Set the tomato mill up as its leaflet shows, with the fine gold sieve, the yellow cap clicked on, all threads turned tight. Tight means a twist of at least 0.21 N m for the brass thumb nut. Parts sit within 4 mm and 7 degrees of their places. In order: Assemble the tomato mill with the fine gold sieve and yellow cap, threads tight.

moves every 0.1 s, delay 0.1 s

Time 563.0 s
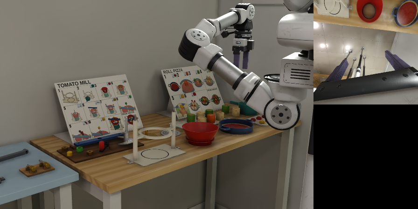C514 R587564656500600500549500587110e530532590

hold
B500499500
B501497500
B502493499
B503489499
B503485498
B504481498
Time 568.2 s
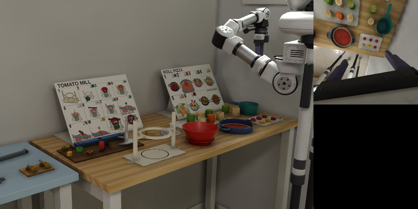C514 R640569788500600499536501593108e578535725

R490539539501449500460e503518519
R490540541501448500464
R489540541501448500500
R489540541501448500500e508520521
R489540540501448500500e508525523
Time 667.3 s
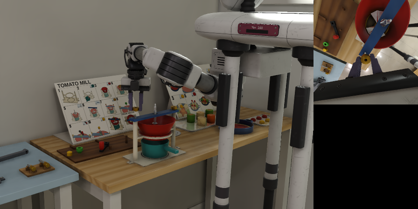C514 R479602635501600500600499491027e511546550

R500500500500500500500
hold
R499502499
R498506497
R497508497
R499508500
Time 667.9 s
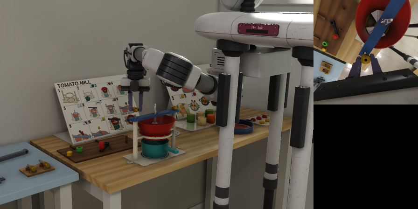C514 R479603635501600500600499491027e511547550

R500507503
R501506504
R500505503
R501504502
R500505501
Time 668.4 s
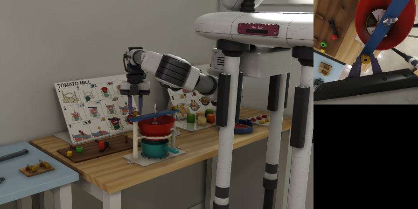C514 R479606636501600500600499491027e510548550

R500506500
R500505500
hold
hold
R500502500501524500500
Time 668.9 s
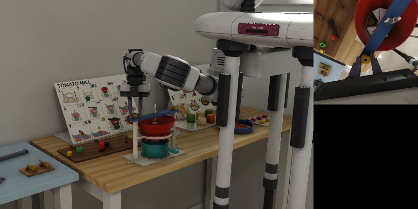C514 R479608636501600500600499491027e510548550

R500502500501548500500
R500502500500561500500
R500502500500562501500e491528498
R500502500500562500500
R500502500500563500500
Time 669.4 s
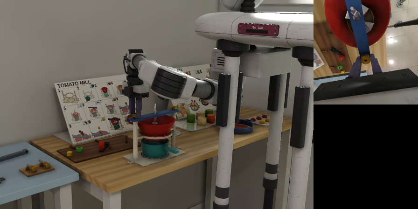C514 R479608636500600500551500414027e506559549

R500502500500563500500e495516500
R500502500500563500500e498505501
R500502500500563500500
R500502500500563500500e501500499
R500502500500563500500e500502500
